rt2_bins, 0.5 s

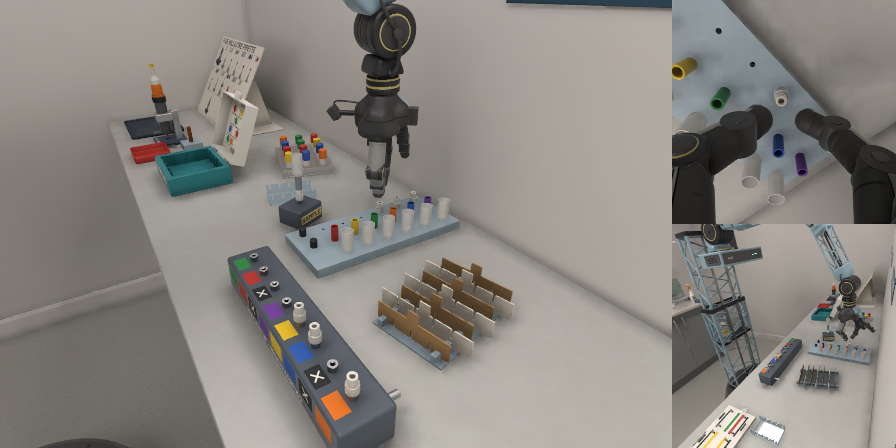R 815 69 88, 3 3 -100, 67 74 4, 18, tips 0 -22 176, 30 117 164, 0 20 178, -30 125 157. Base. Camera 405 -584 434, 37 78 -50, 90 -44 -2

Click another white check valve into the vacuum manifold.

0 127 128 100 128 128 128 225 128 128 128 128 128 128 128 128 128 128 128 128 128 128 128
